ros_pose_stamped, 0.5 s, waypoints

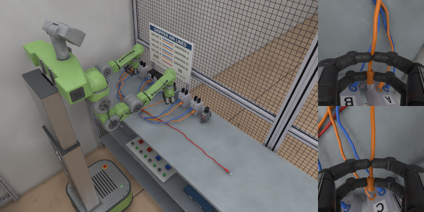R 598 -175 86, 6 9 -99, 45 89 11, 0, tips 18 -7 128, 18 7 129, -18 10 128, -18 -12 129. L 601 277 94, -15 32 -93, -39 85 36, 0, tips 19 8 129, 18 -6 129, -18 -12 129, -18 11 128. Base. Camera -296 -1075 1217, 49 55 -68, 75 -66 1
right_pose: {position: {x: 0.5977, y: -0.1748, z: 0.0862}, orientation: {x: 0.231, y: 0.971, z: 0.053, w: 0.018}}
right_gripper: {position: 0.0000}
right_thumb: {thumb_x: 0.0181, thumb_y: -0.0073, thumb_z: 0.1281}
right_index: {index_x: 0.0184, index_y: 0.0069, index_z: 0.1293}
right_middle: {middle_x: -0.0184, middle_y: 0.0103, middle_z: 0.1278}
right_ring: {ring_x: -0.0184, ring_y: -0.0123, ring_z: 0.1287}
left_pose: {position: {x: 0.6006, y: 0.2769, z: 0.0943}, orientation: {x: 0.211, y: -0.960, z: -0.177, w: 0.041}}
left_gripper: {position: 0.0000}
left_thumb: {thumb_x: 0.0192, thumb_y: 0.0084, thumb_z: 0.1293}
left_index: {index_x: 0.0184, index_y: -0.0061, index_z: 0.1286}
left_middle: {middle_x: -0.0184, middle_y: -0.0120, middle_z: 0.1290}
left_ring: {ring_x: -0.0184, ring_y: 0.0106, ring_z: 0.1279}
base: {forward: 0.0000, left: 0.0000, turn_left: 0.000}

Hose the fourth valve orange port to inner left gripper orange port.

right_pose: {position: {x: 0.6189, y: -0.0857, z: 0.0739}, orientation: {x: 0.098, y: 0.978, z: 0.185, w: -0.002}}
right_thumb: {thumb_x: 0.0183, thumb_y: 0.0114, thumb_z: 0.1134}
right_index: {index_x: 0.0184, index_y: -0.0230, index_z: 0.1033}
right_middle: {middle_x: -0.0184, middle_y: -0.0174, middle_z: 0.1064}
right_ring: {ring_x: -0.0184, ring_y: 0.0169, ring_z: 0.1050}
left_pose: {position: {x: 0.6236, y: 0.2521, z: 0.0685}, orientation: {x: 0.076, y: -0.977, z: -0.196, w: 0.036}}
left_thumb: {thumb_x: 0.0185, thumb_y: -0.0108, thumb_z: 0.1141}
left_index: {index_x: 0.0184, index_y: 0.0220, index_z: 0.1032}
left_middle: {middle_x: -0.0184, middle_y: 0.0179, middle_z: 0.1056}
left_ring: {ring_x: -0.0184, ring_y: -0.0172, ring_z: 0.1070}
base: {forward: -0.0001, left: -0.0001, turn_left: 0.000}
